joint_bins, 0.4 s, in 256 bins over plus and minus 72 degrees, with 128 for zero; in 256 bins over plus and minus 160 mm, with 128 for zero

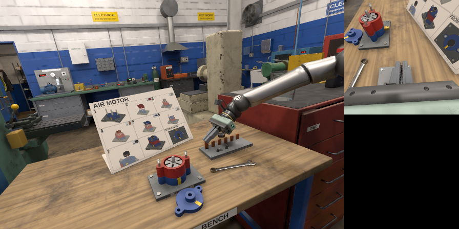R joints 107 60 60 92 10 39 90, 416 -491 59, 80 18 -57, 22 -97 0, 4. Torso joints 464. Base. Camera 623 102 377, -11 -95 -29, -98 15 -11

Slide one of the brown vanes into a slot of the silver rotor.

130 113 134 138 135 116 141 1 129 128 128 128
